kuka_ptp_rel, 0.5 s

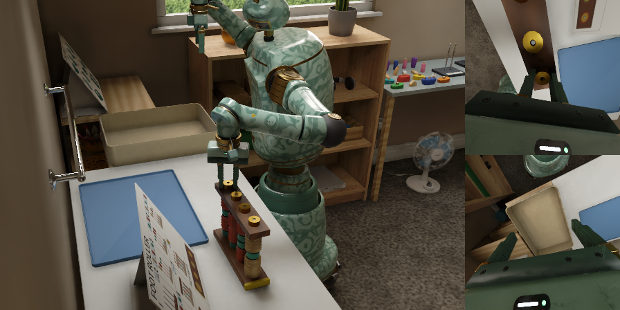R joints 143 31 -83 110 -93 128 -140, 351 -101 411, 1 0 -100, -1 100 0, 110. L joints 114 103 -89 109 138 -129 -51, 340 550 199, 0 0 -100, 97 -24 0, 28. Torso joints 234. Base. Camera 522 1743 933, -14 -87 -47, -99 16 1

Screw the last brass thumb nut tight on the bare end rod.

R: PTP_REL {A1 -0.36, A2 -0.06, A3 0.38, A4 0.02, A5 -0.37, A6 0.33, A7 0.03}
L: PTP_REL {A1 10.04, A2 0.16, A3 -8.10, A4 0.04, A5 0.90, A6 -3.85, A7 -53.39}
L: GRIP(0.5)
